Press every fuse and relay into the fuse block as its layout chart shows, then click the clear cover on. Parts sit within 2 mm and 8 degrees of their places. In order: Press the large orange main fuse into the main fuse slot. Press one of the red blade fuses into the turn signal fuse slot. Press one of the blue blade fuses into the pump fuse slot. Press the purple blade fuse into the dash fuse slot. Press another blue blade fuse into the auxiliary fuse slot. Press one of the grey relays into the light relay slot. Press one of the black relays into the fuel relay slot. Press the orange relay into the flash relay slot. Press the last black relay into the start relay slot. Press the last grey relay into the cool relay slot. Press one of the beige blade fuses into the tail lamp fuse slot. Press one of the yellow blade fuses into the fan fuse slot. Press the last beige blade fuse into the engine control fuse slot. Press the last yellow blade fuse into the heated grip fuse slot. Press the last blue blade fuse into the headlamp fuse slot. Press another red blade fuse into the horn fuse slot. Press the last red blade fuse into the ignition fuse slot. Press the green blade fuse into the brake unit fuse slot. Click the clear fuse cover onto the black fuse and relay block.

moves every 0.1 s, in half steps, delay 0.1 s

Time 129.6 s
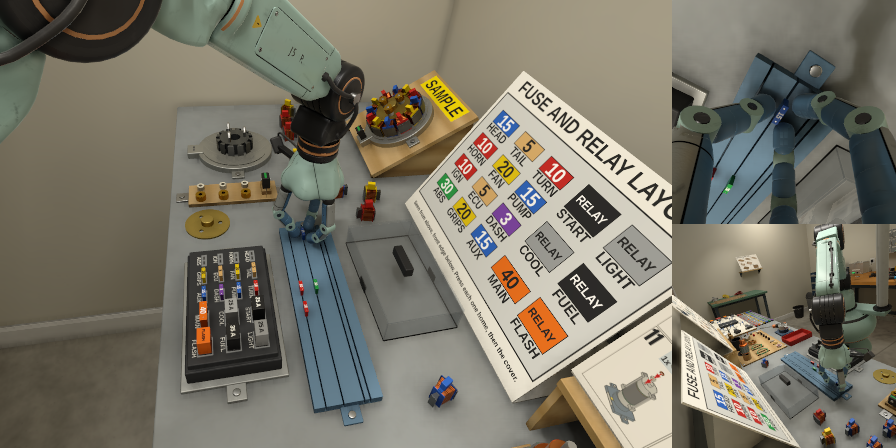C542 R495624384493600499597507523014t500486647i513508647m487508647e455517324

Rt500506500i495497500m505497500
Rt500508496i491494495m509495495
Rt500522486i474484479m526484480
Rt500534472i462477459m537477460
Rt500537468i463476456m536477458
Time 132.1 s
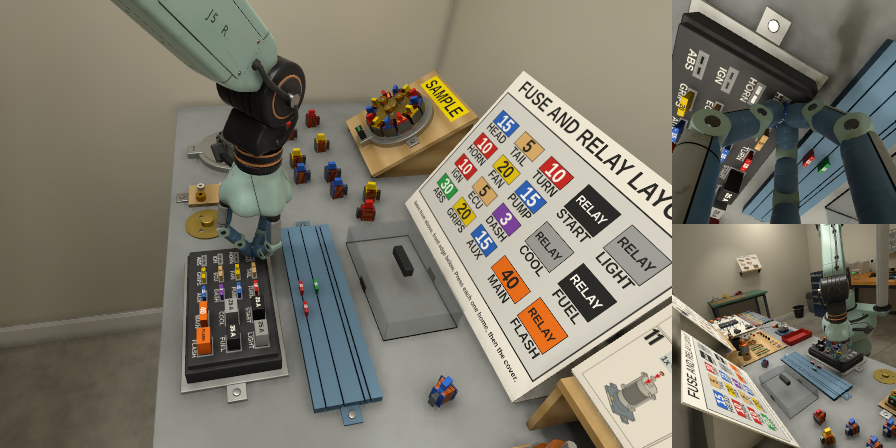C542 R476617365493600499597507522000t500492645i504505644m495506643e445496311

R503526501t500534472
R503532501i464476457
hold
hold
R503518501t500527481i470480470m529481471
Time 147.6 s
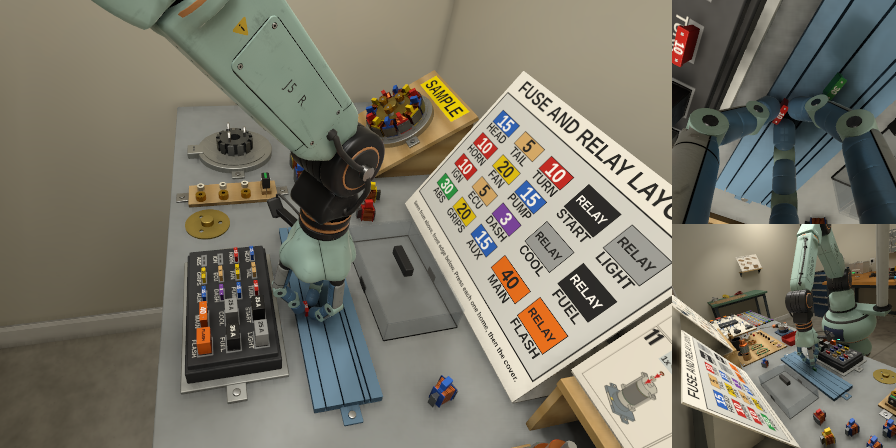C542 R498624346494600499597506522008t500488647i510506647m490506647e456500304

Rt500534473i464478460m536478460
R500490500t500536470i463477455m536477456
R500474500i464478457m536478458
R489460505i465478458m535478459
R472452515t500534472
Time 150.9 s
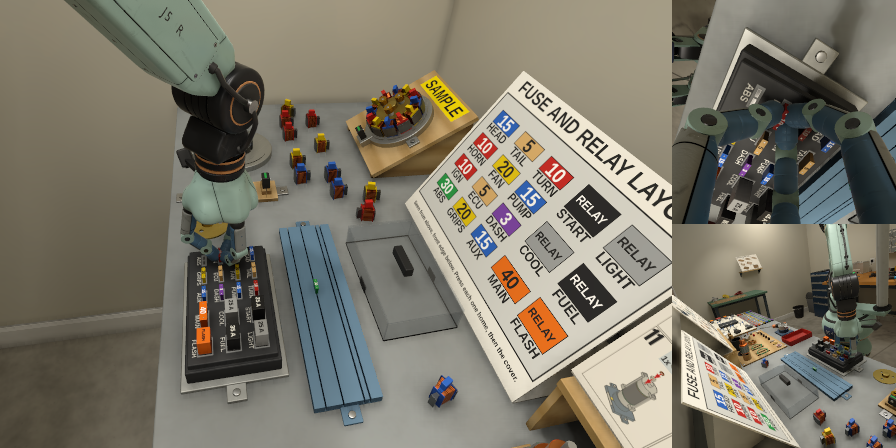C542 R465618363493600500597507522000t500491644i505505643m495505643e440493309

R502506499t500497500i503502500m497502500
hold
R500504500m499501500
R500502500
R500500500
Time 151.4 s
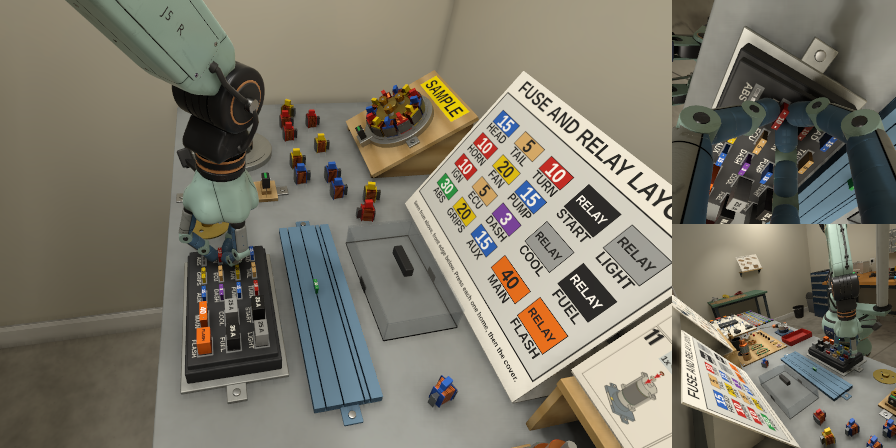C542 R465618363493600499597507522005t500488644i507506643m493506643e440493309

R500488500
R500476500t500500499m499501500
R500472500
R500476500t500501500i502501501m498500501
R500486500t500498502i504501502m496501502
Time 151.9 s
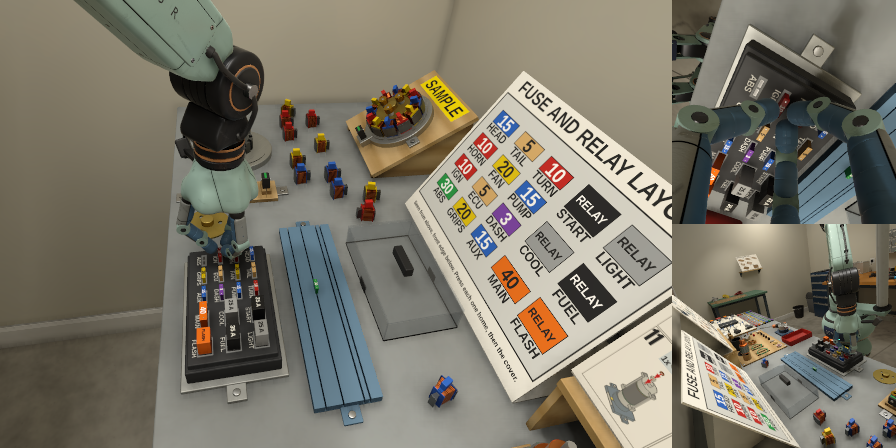C542 R465614363493600500597507522006t500487644i508507643m492507643e439491307

Rt500496503i506502503m494501503
Rm495502502
Rt500497501i504501501m496501502
Rt500504500i497498500m502498501
R500502500i497497500m502498501
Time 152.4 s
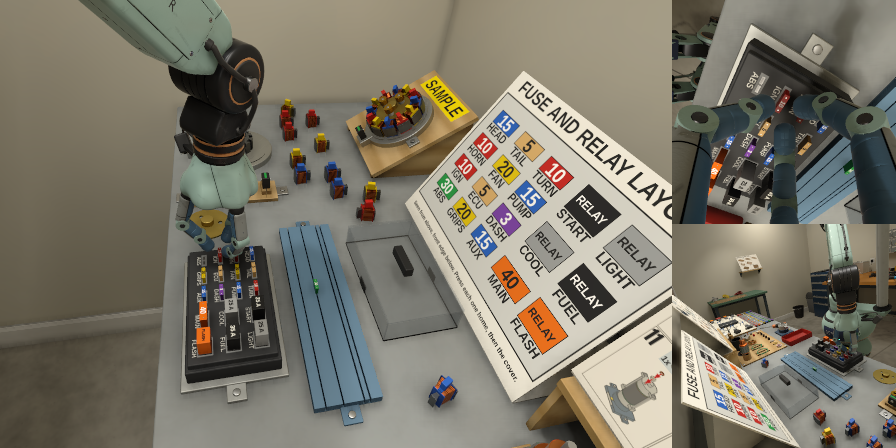C542 R465612363493600499597507522017t500483646i514509646m486509646e438491307

R500504500m504498500
R500504500t500504500i497498500m504498500
R500504500t500504500i496498500m504497500
Rt500504500m504497500
R500502500t500504500i496498500m504497500
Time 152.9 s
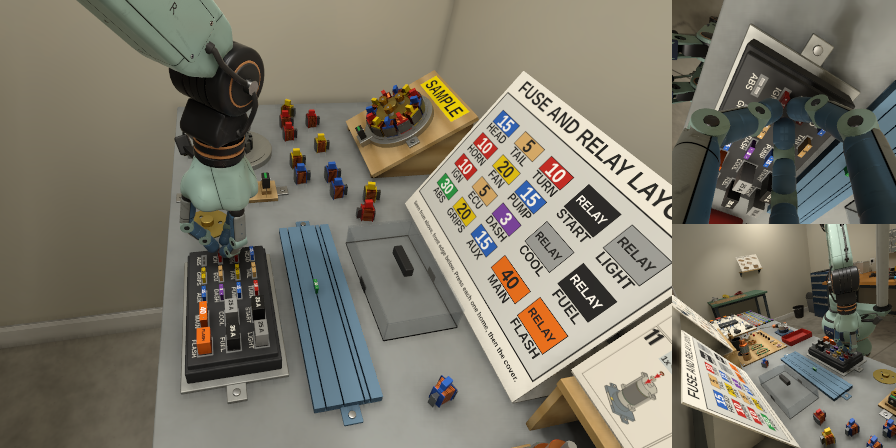C542 R465613363493600499597507522006t500490646i510506646m491506647e438491307

R500502500t500504500i496498500m505498500
R500504500t500504500i496498500m504498500
R500510500t500503499i496498498m505497498
R500516500t500505498i494496497m507496497
R498522501m507496496
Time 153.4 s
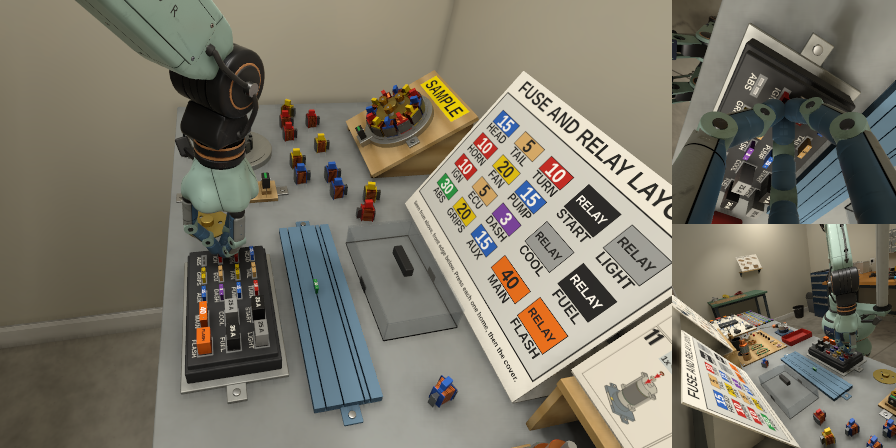C542 R466614362494600500597506522000t500492647i507504647m494503647e439491307

R497522499m506497497
R496522500t500519488i477487483m523488483
Rt500532475i463479462m536480464
Rt500538466i458476447m542476449
R497518502t500537467i459476448m541477450
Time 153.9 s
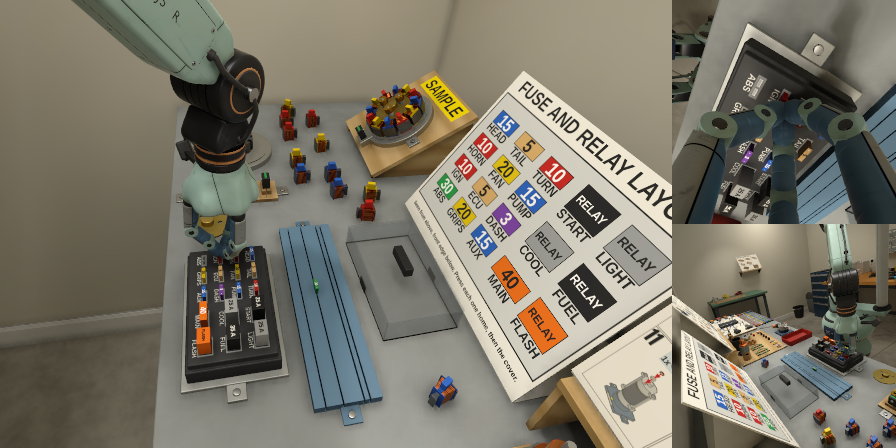C542 R466615362494600499597506522000t500494646i505503646m495502645e439492308

R497514502t500536468i460476450m541477452
R497500502t500527479i467480466m532481468
R503484501t500506493i489493489m511494491
R534478493t500490500i507503499m492504501
R570484487t500489501i509506501m490506502
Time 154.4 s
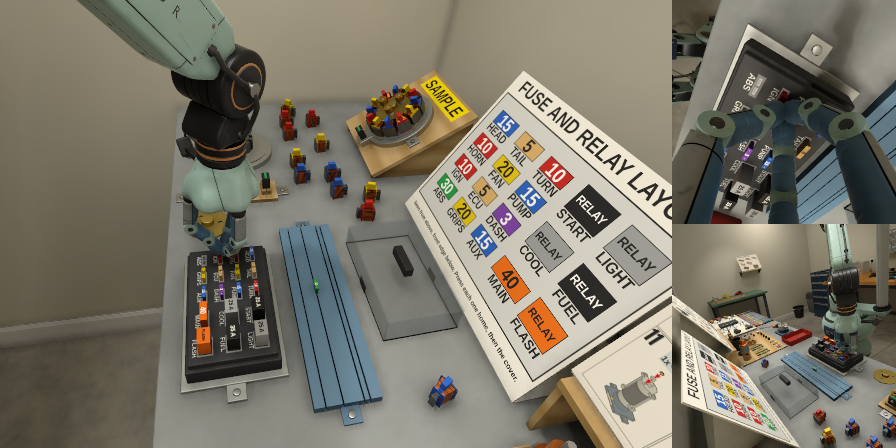C542 R467613363493600499597507522000t500493645i506503645m495502645e439491307

R596500483
R604510483
R603516484
R591520484m499501500
R572524486i501500500
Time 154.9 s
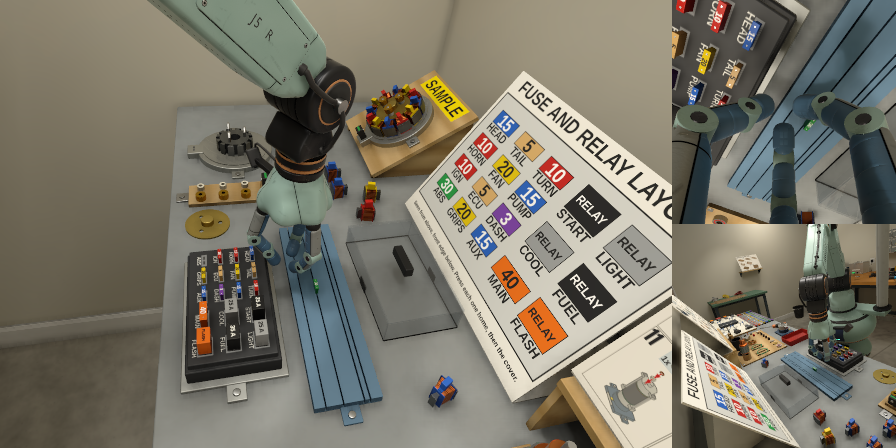C542 R490613359493600499597507522017t500483647i514509647m486508647e449497307

R549522491
R526514496
hold
hold
hold
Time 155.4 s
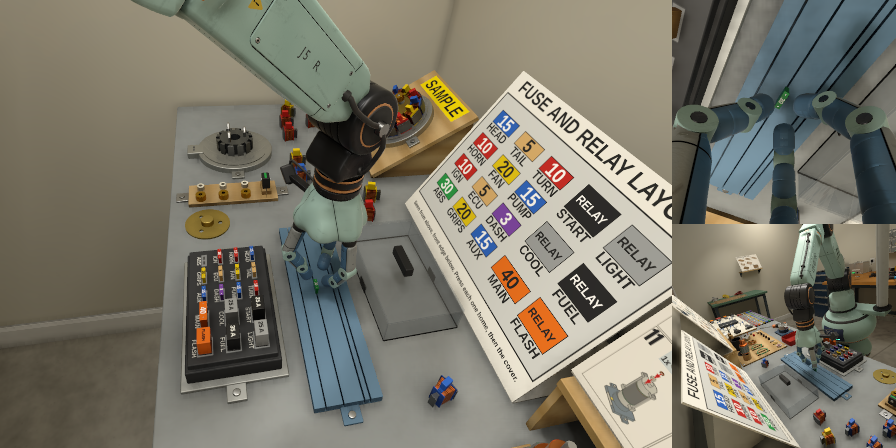C542 R501618357493600499597507522018t500483647i515509647m485508647e456503308

hold
R500518500
R499534498
R501532497
R502520499
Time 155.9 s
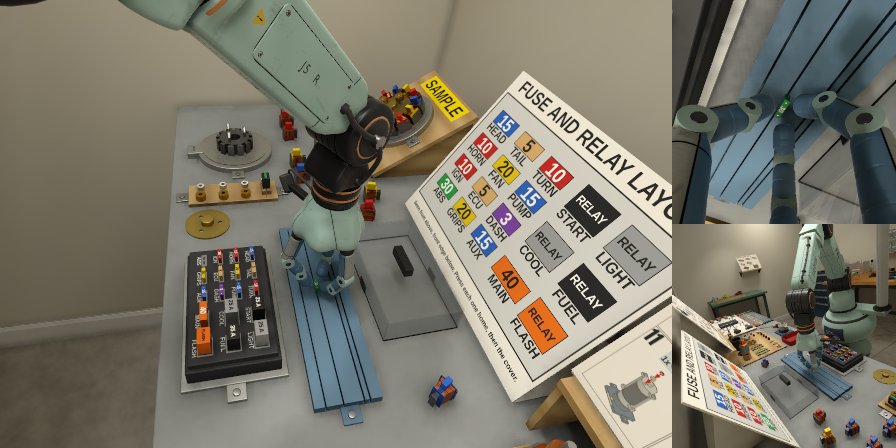C542 R501622356493600499597507522018t500483647i515509647m485508647e457504309

R500510500
hold
hold
Rt500505500i496497500m504498500
hold
Rt500505500i495497500m504497500
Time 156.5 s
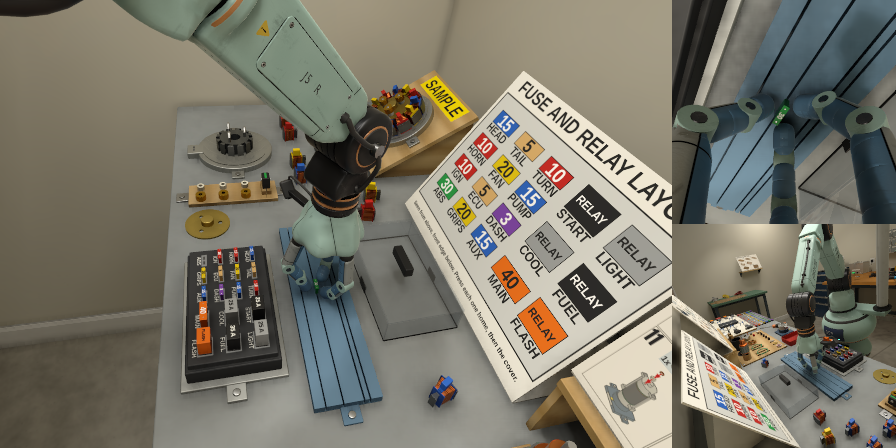C542 R501624356494600499597506522017t500483647i514508647m486508647e458505310

Rt500505500i495497500m505497500
Rt500501500i495497500m505497500
Rt500508496i490494494m510494494
Rt500523485i473484477m526484478
Rt500535472i463478458m536478460
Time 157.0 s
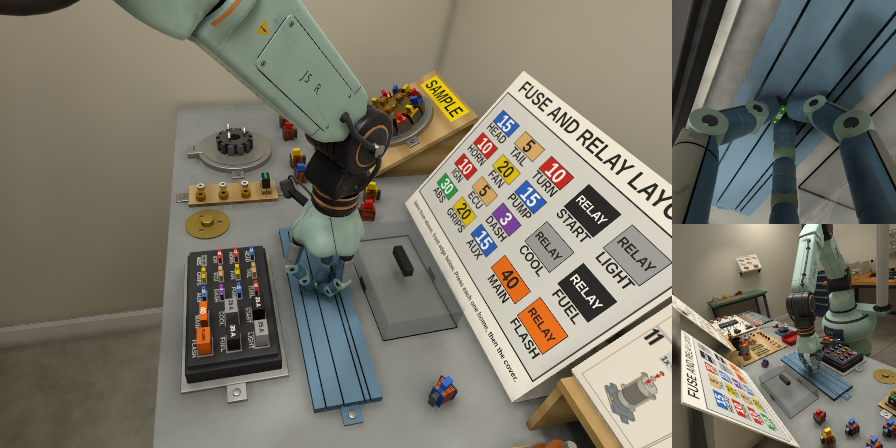C542 R501624356494600499597506522005t500487647i508505647m492505647e457505310

R500490500t500537468i463477454m537478455
R500474500t500536470i463477456m536478457
R485460502t500535471
R458454505t500534472
R431456507
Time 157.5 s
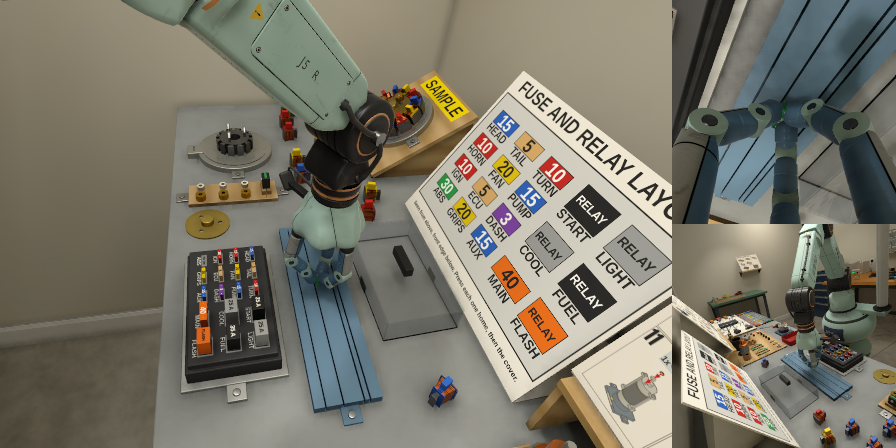C542 R500619356494600499597506522000t500491645i505504644m496505643e455503308

R414464509
R403472510
R399480511
R401490511
R408502510
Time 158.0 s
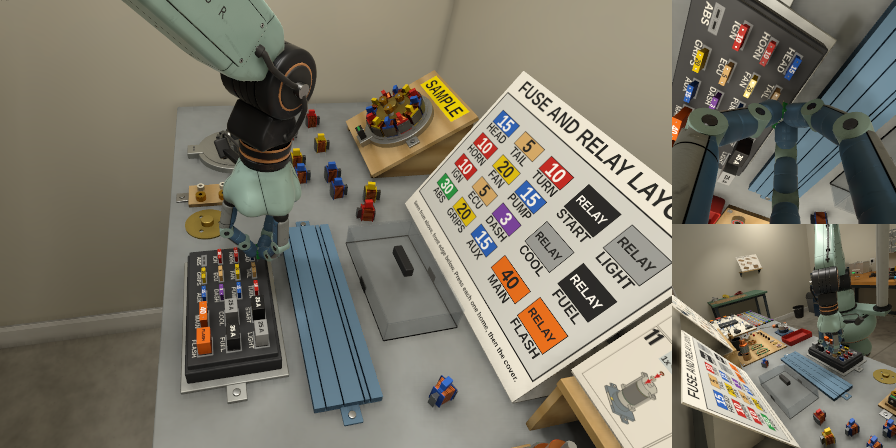C542 R477610359494600500597506522000t500491645i505504644m496505643e442491304

R425514508
R454526505
R476526503
hold
R498502501
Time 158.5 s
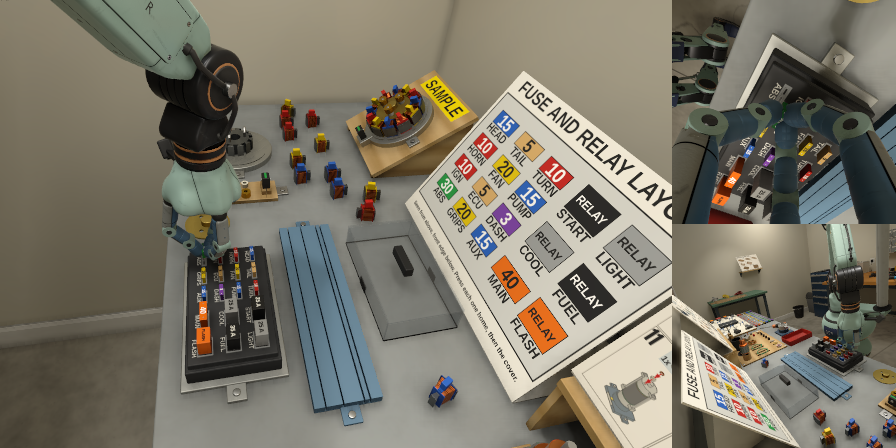C542 R460613361494600499597506522000t500491645i505504644m496505643e436489306

hold
hold
R501506502
R500514504
R500516504
R501516502
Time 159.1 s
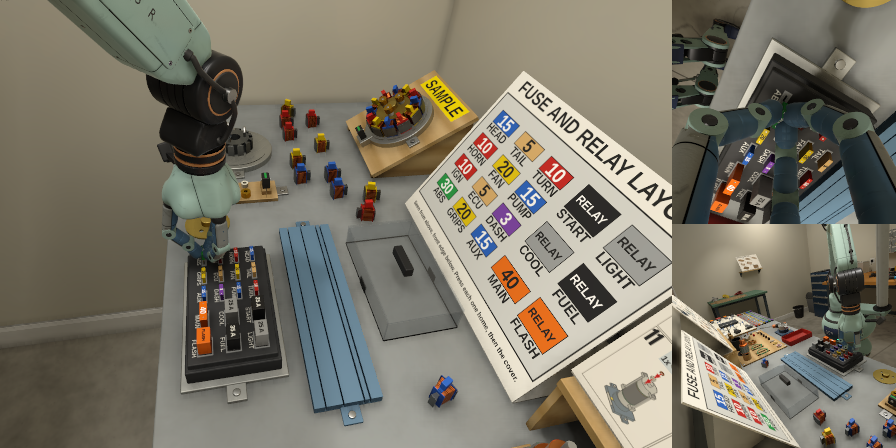C542 R460616361493600499597507522000t500491645i505504644m496505643e437490307

R500516500
R500520500
R500526500
R502528499
R501526497m535478459
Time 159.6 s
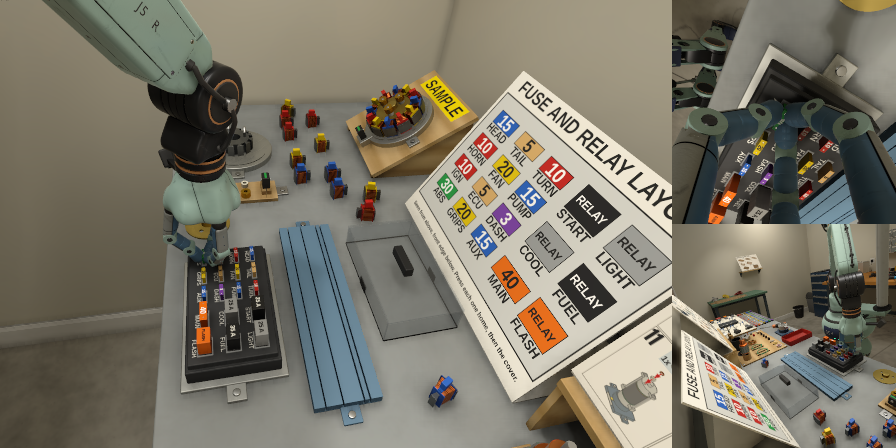C542 R460618362493600500597507522000t500491644i505504644m496504643e438491309

hold
hold
R502516499t500519489i478486482m521487483
R502508499t500501500i499500500m501500500
R502506499t500498500i501501500m499501500
R501506497t500497499i503502500m497502500
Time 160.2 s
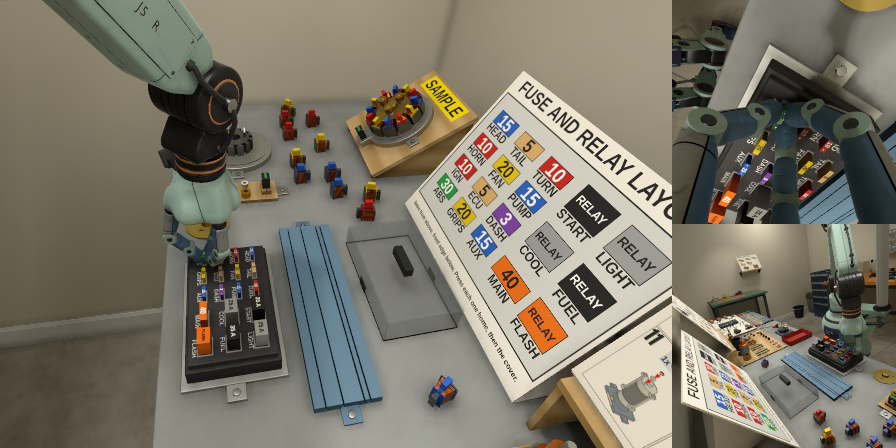C542 R460618362493600500597507522000t500490645i505505644m495505644e438491308

Rt500497499
R500504500
R500502500i502501501
R500498500i503502501
R499488498t500501500m498501500
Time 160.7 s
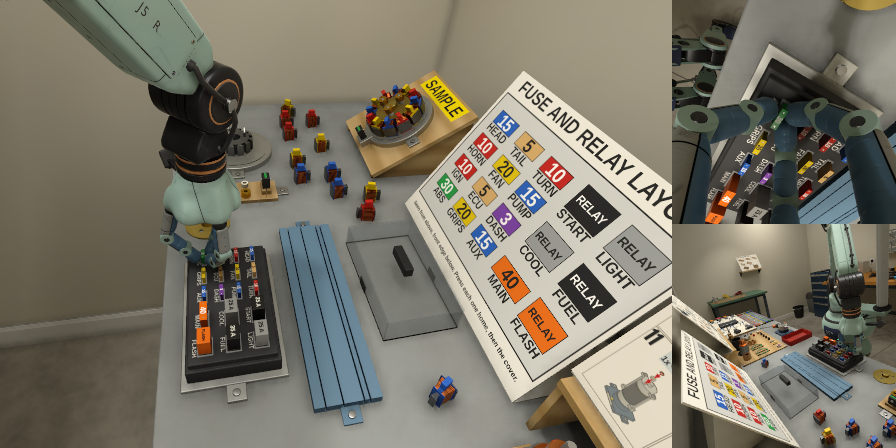C542 R460618361493600500597507522005t500486644i507506643m493506643e438491308

R500478500m499501500
R500474500i500499500
R500476500t500500501i502501501m498501501
Rt500497501i504501501m496501502
R500496500t500496502i505502502m495501503
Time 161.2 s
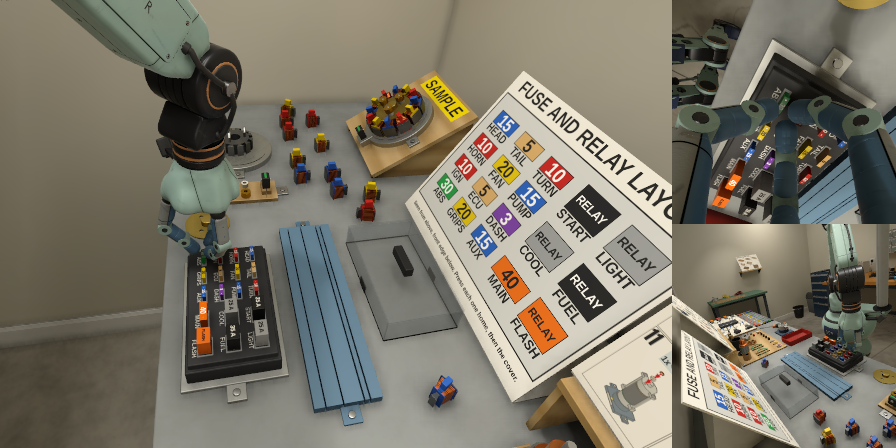C542 R460613361493600500597507522008t500487644i510507644m491507643e436489306

Rm495501502
Rt500498501i503501501
Rt500504501i498498501m503498501
R500502500m503498501
R500504500t500505500i496498500m504498500
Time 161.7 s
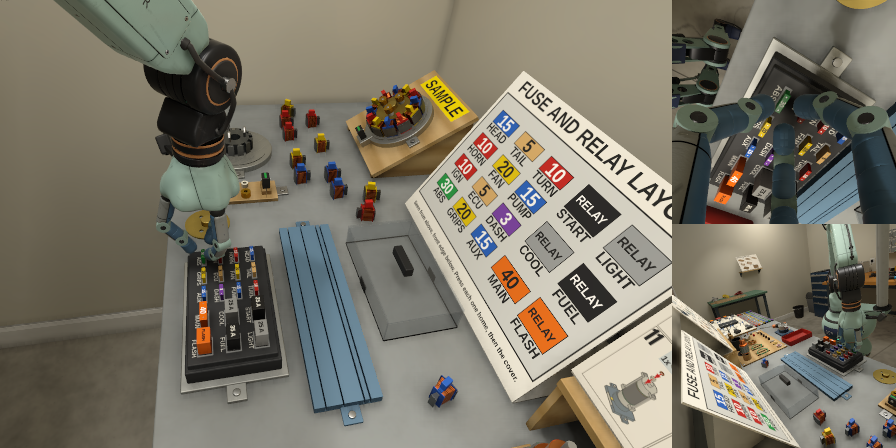C542 R460612361493600499597507522017t500484646i514509646m486508646e436489305

Rt500506500i495497500m505497500
R500502500t500506500i495497500m505497500
R500502500t500505500
R500504500t500505500i495497500m505497500
Rt500501499i498499499m502499499
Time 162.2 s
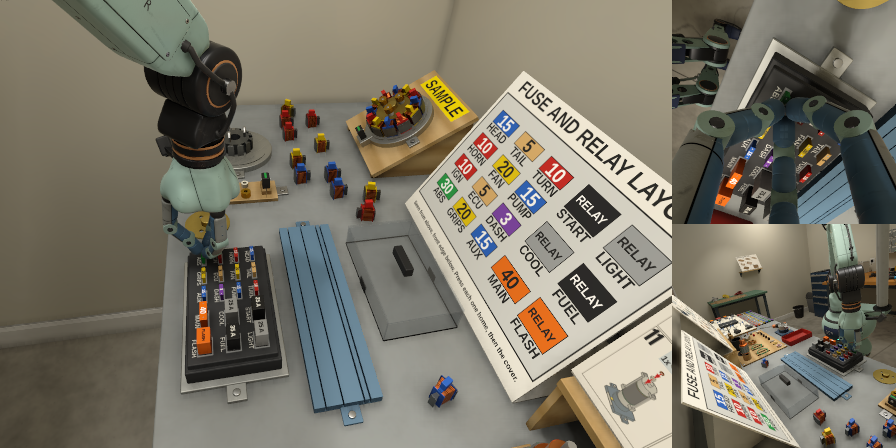C542 R460613361493600499597507522002t500492647i508505647m492505647e436489306

R500504500t500505498i494497497m506496497
R500510500t500505497
R500514500i495497497
R498516501
R500520500t500509495i488492492m512492492
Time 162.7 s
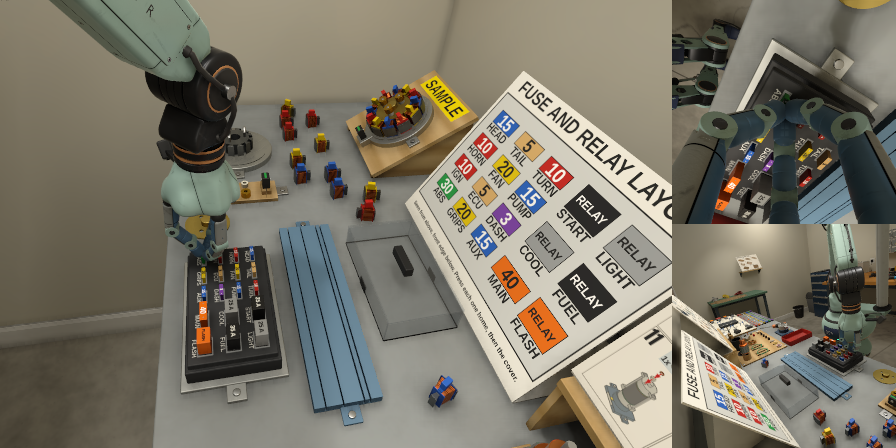C542 R460614361493600500597507522000t500494647i507505647m493505647e436490307

R500518500t500510495i487492492m513491491
Rt500511495i487491491m514491490
Rt500511495i486490491m515490490
Rt500512494i485490490m516489489
R501512502
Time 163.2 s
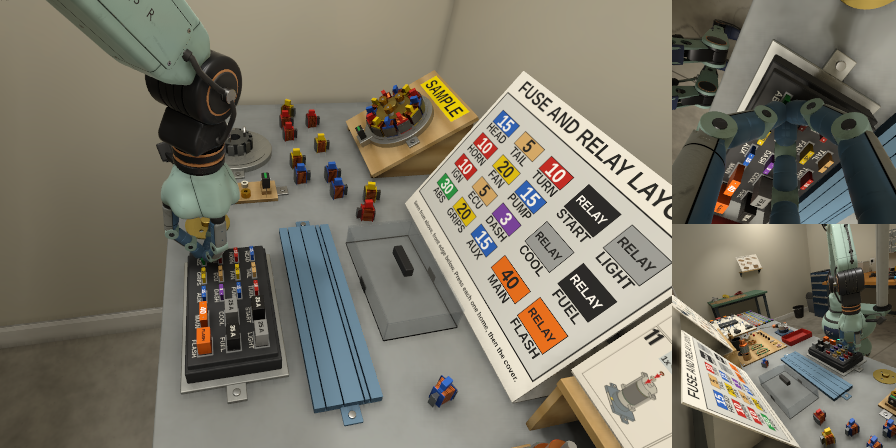C542 R460615361493600500597507522000t500495646i506505646m494505647e437490307

R501498502t500504496i492494493m509493493
R506482501t500491500i505501498m495501498
R532476502499500498500t500481501i515507500m485507500
R562480502t500482501i515508501m485509500
R584486502501498497500t500488501i512507502m488507502
R593488506
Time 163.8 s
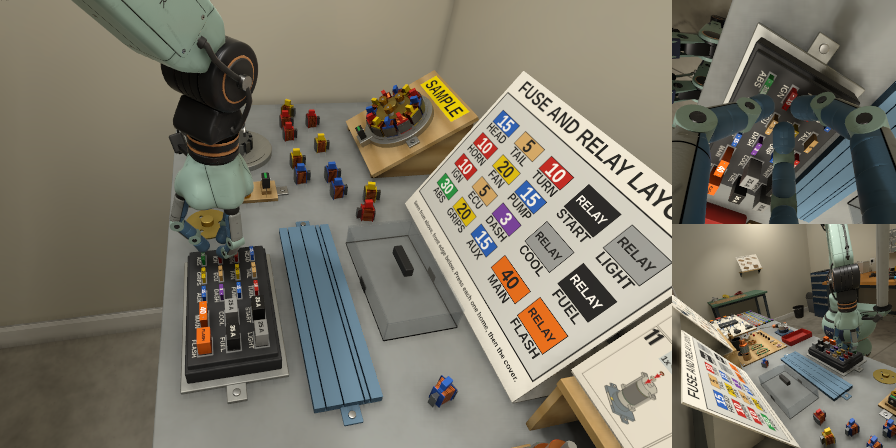C542 R466611362494600499597506522022t500479646i516509646m484509646e438490306

R595490505501500497500
R596490504500500496500
R596490504
R595492505501498497500
R595492505501498497500
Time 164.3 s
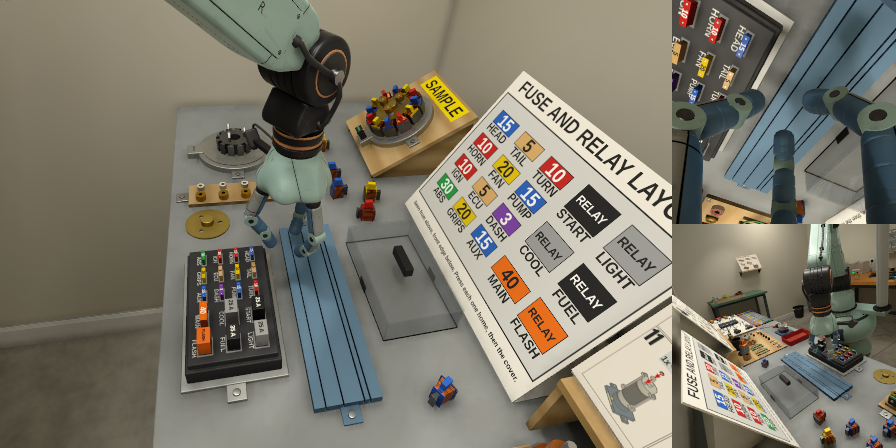C542 R492608363496600499597504523033t500475647i521512647m479512647e448497308

R596492504501498494500
R596494504
R596496504
R592498504501500497500
R580500505
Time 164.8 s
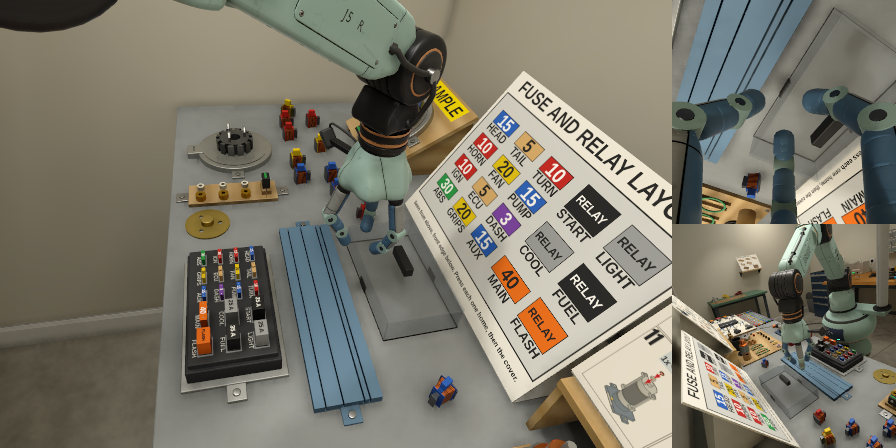C542 R519606364498600500597502525033t500475647i521512647m479512647e460509311

R564502505500500496500
R544506503
R524506501
hold
hold
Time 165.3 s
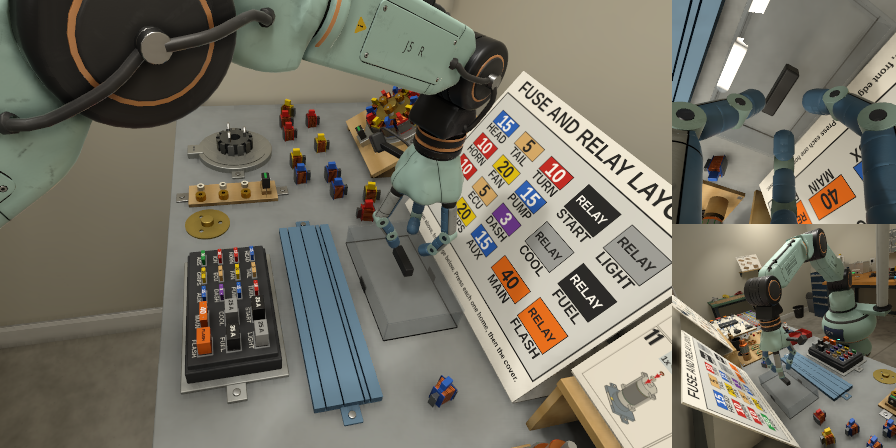C542 R534607365500600500597500525033t500475647i521512647m479512647e468520313

hold
R500500500
R500504500
R502522499
R501540497
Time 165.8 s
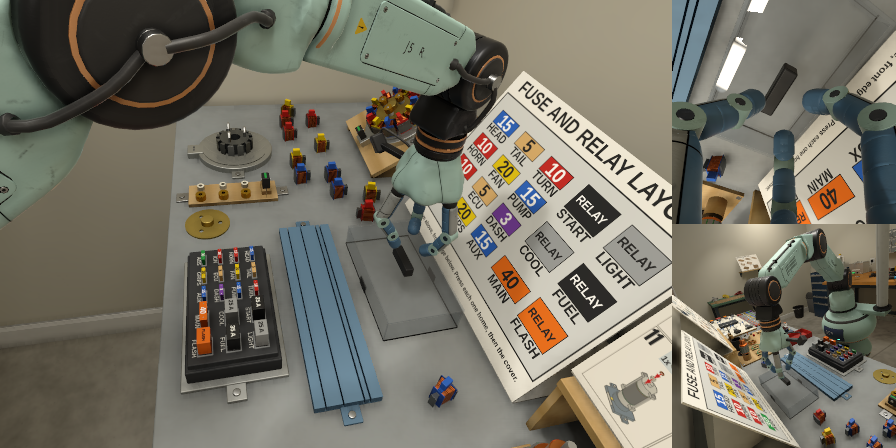C542 R534607365500600500597500525033t500475647i521512647m479512647e468520313

R501540497
R500530500
R500518500
R500510500
R500504500
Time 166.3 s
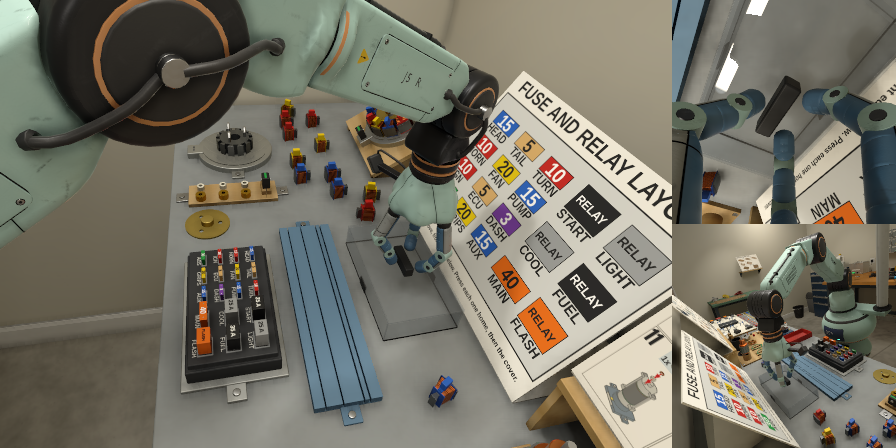C542 R534616365500600500597500525033t500475647i521512647m479512647e470523314

hold
hold
Rt500505500i496498500m505497500
hold
Rt500505500i496498500m505497500
Rt500505500i495497500m505497499
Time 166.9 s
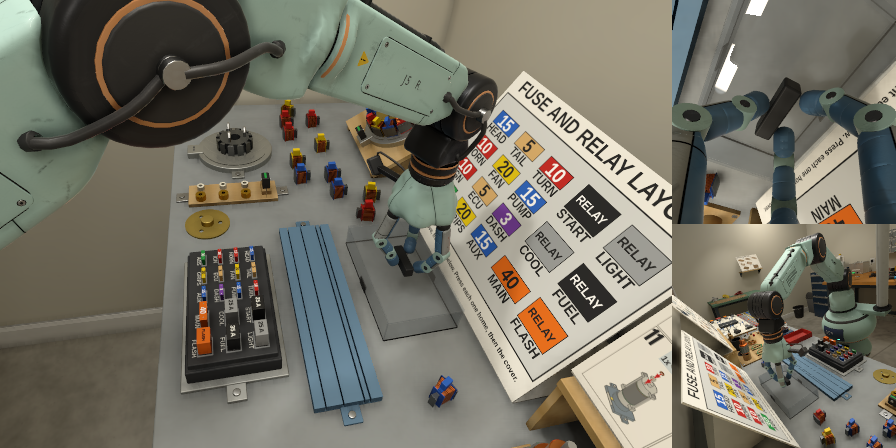C542 R534616365500600500597500525025t500479647i519511647m483510647e470523314

Rt500501500m505497500
Rt500499500i495497500m505497500
Ri495497500m505497500
Ri495497500m506496499
Ri495497500m506496499
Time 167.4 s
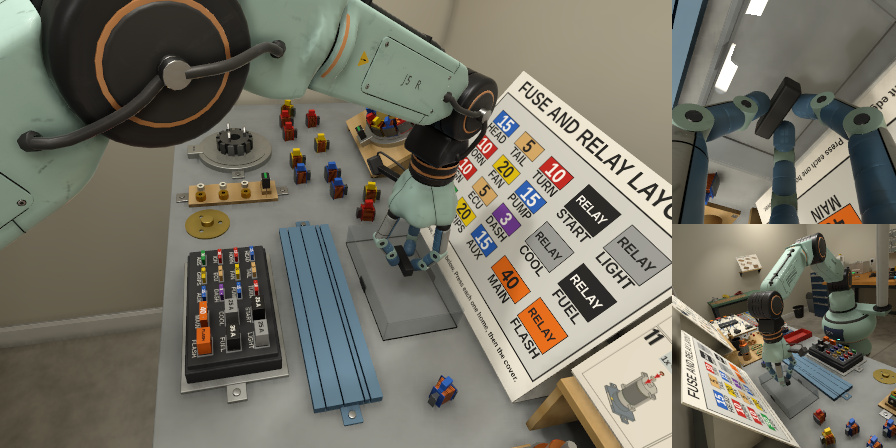C542 R534616365500600500597500525018t500479647i513508647m488507648e470523314

Ri499500499m506496499
Ri500500499m506496499
Rt500508497i490494495m510494494
Rt500524487i472484479m527484477
Rt500536476i461477460m538477457
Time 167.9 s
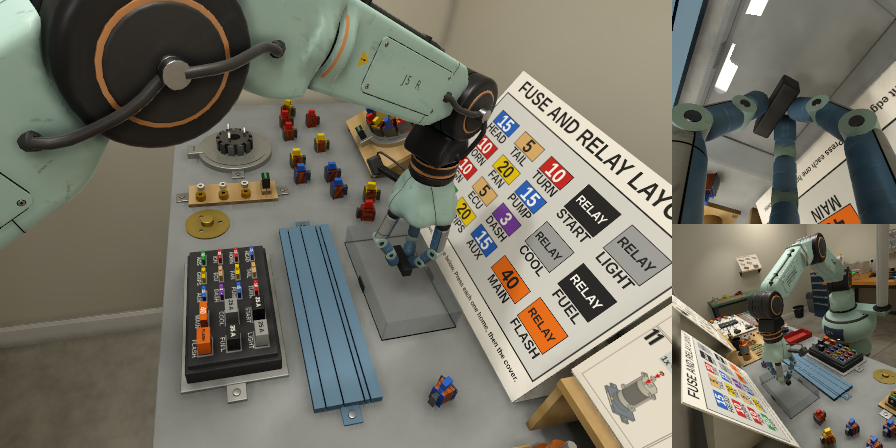C542 R534616365500600500597500525009t500479647i508505646m494505647e470523314

R500490500t500539471i461477455m539476451
R500472500t500538472i462477455
R483458496t500537473
R454450486t500536474
R427450477
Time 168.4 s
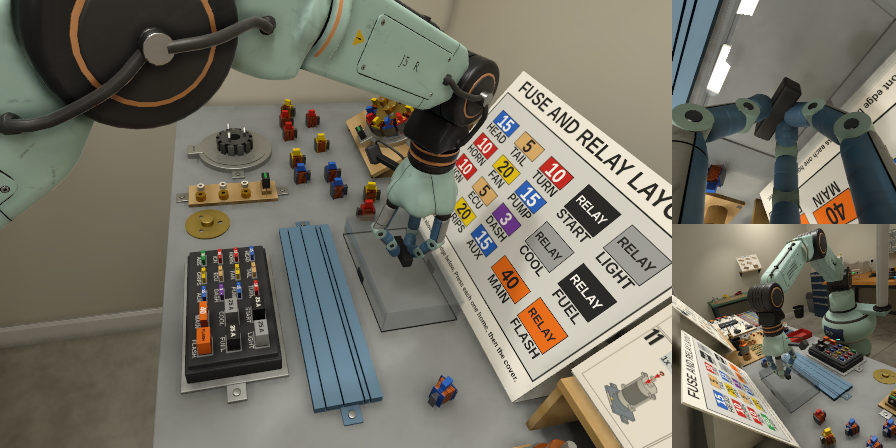C542 R532610364500600500597500525005t500482645i505505644m496505645e468520313

R412450472
R404454470
R400458468501502502500
R399464466
R397468467
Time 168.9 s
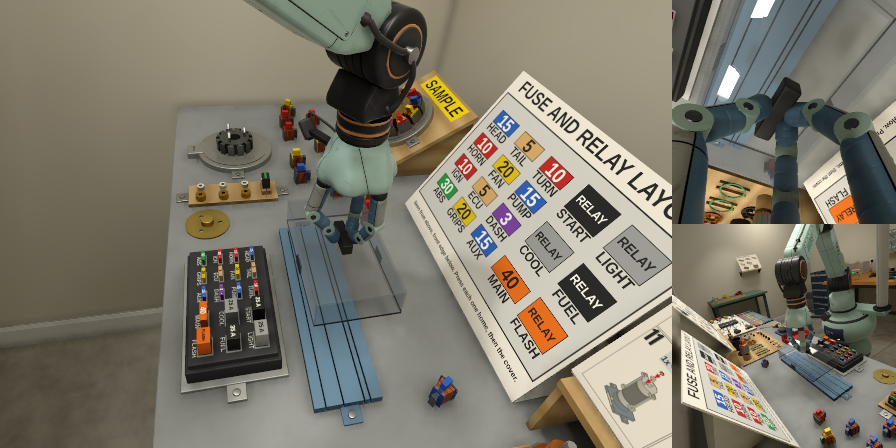C542 R507598356501600501597499524005t500482645i505505644m496505645e452497303

R395476466
R393486467498502501500
R401504469
R412528472
R438542479
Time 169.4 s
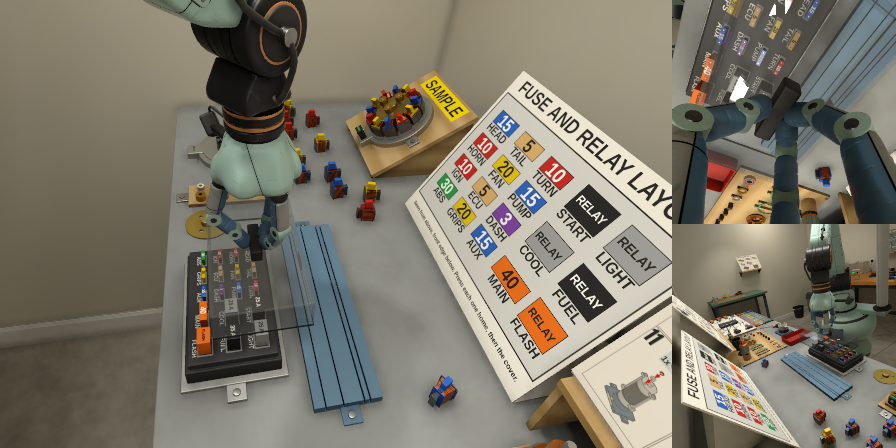C542 R479595347501600501597499523005t500482645i505505644m496505645e435483292

R466546490
R486536497
R496518498
hold
hold
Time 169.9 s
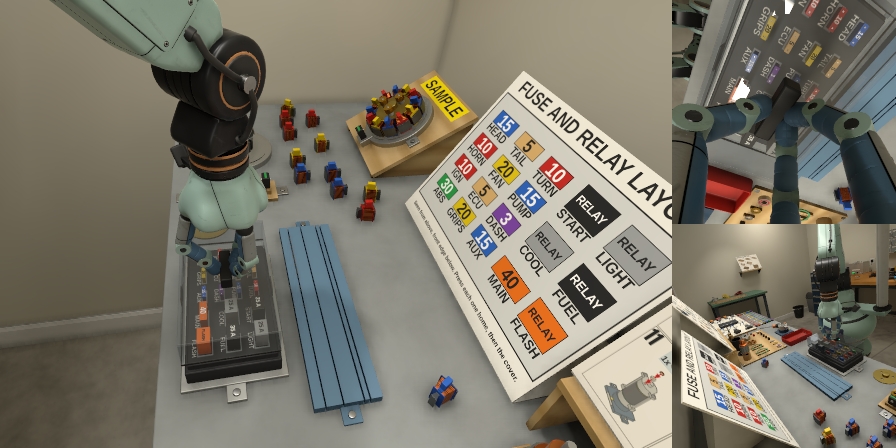C542 R473604345500600500597499523005t500482645i505505644m496505645e434483293

hold
R503502501
R503508501502502499500
R503514501
R500518500
R500518500
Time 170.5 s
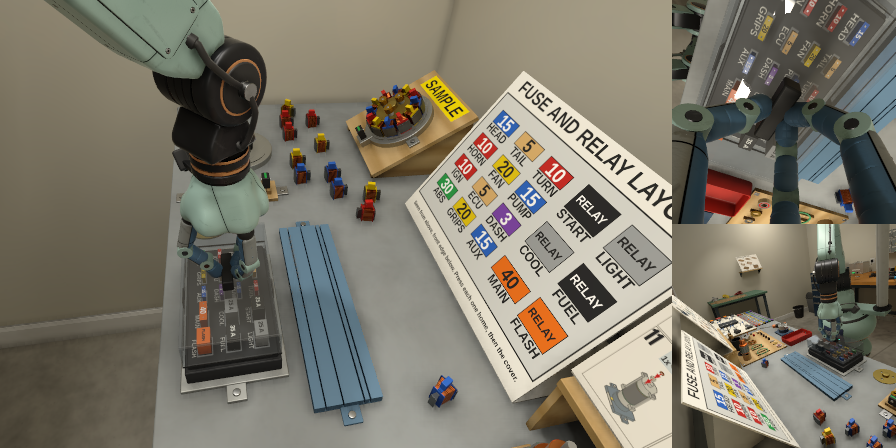C542 R473606345501600501598499522005t500482645i505505644m496505645e435483293

R500514500
R500508500
Rm538476453
hold
hold
R500512500
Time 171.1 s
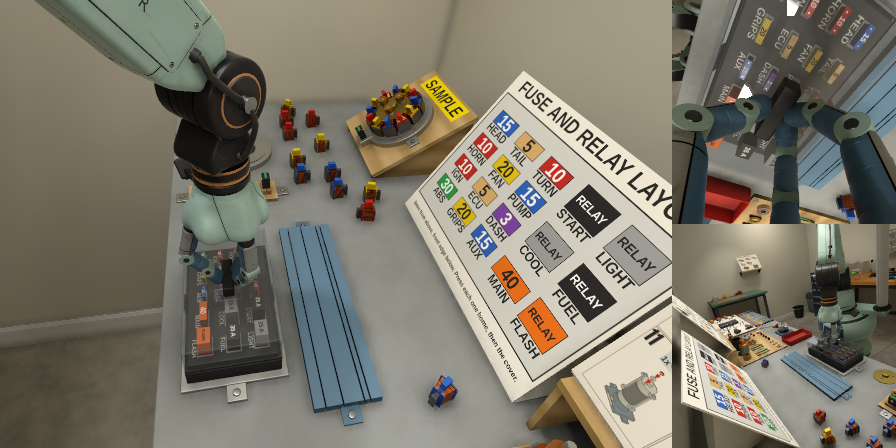C542 R473609345501600501598499522005t500482645i505505644m496505645e436484295

R500518500
R500520500
R500524500i463476456
hold
hold
R502512499t500520489i477486481m523485480
